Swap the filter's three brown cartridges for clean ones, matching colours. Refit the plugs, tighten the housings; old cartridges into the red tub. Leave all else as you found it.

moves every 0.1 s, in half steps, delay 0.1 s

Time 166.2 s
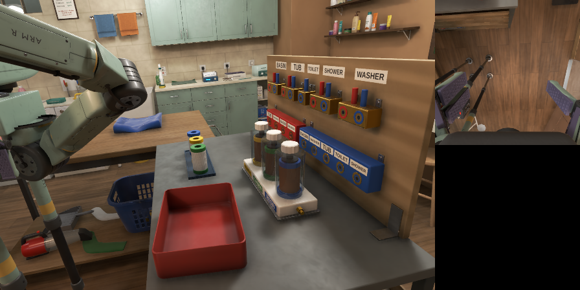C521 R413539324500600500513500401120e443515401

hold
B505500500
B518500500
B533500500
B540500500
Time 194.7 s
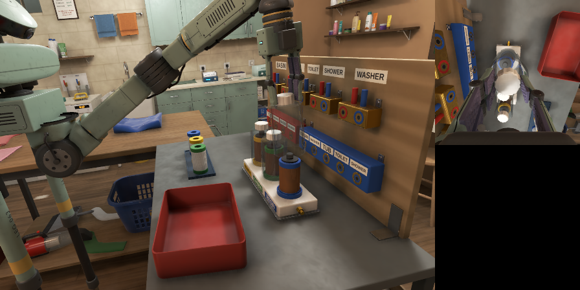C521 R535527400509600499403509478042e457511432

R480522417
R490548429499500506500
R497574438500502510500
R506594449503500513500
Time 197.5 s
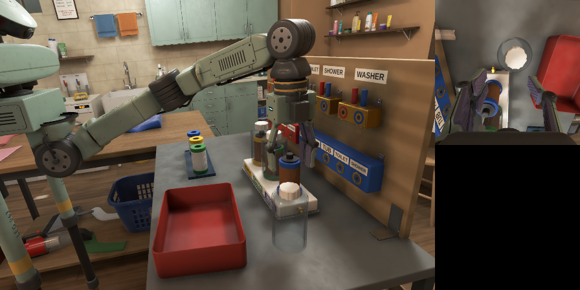C521 R534559382500600500402500478068e465524432

R527496608
R525504595
R518516570
R510518541
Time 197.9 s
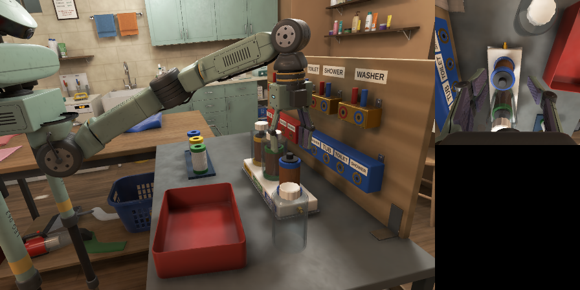C521 R540558403500600499402500478068e463524442

hold
R501502502
hold
R500500500
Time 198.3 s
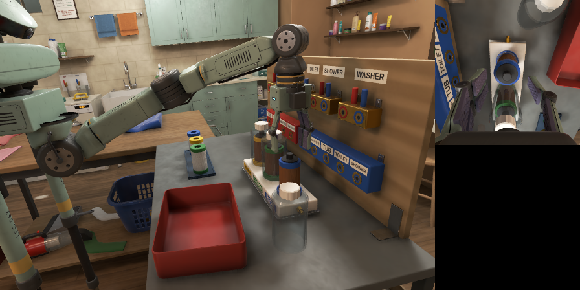C521 R540560406500600500402500479068e463525445

R500516500
R503540498
R503556498
R502552499
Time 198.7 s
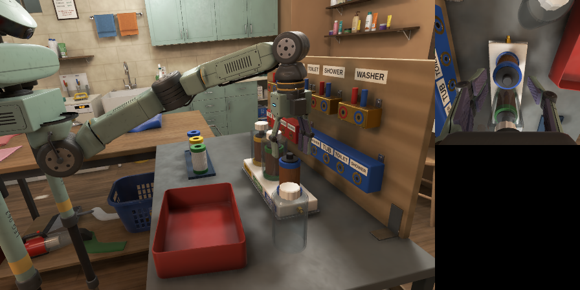C521 R541566406500600500402500478068e463527446

R500536500
R500516500
hold
R500500500
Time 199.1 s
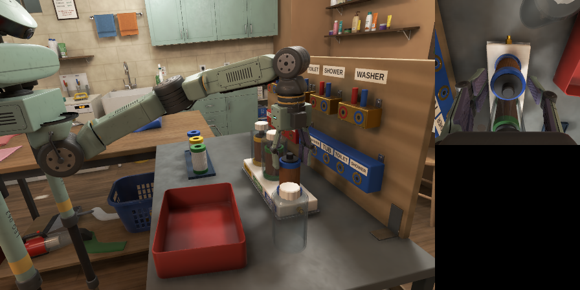C521 R541572406500600500402500478068e464530449

R500500500500500500482
hold
hold
hold
hold
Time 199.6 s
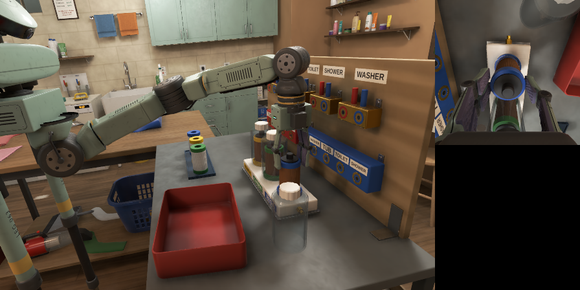C521 R541572406500600500402500478055e464530449

hold
R500500500500500500494
hold
hold
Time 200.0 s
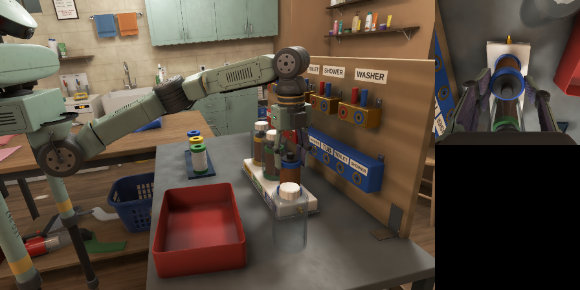C521 R541572406500600500402500478054e464530449

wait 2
R500478500
R499456498
R483444488500504500500
R463452473500510500500
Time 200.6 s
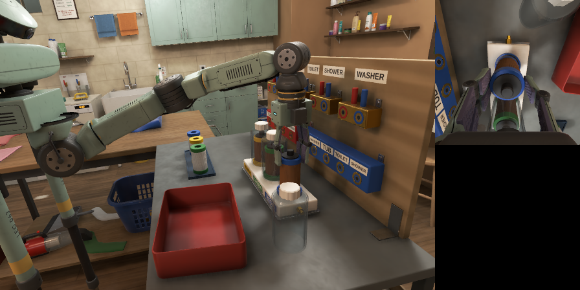C521 R541568406500600500402500478054e463528447

R438464457500514500500
R419472447500514500500
R410476438501514502500
R408476435500516503500
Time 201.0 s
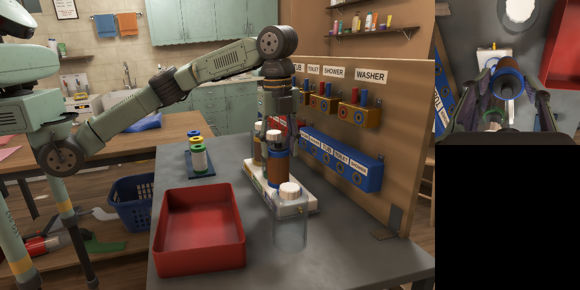C521 R529560398501600500401501487054e460522451

R405476435500518503500
R406476437498518501500e488484507
R408478435498518501500
R413484439500518503500
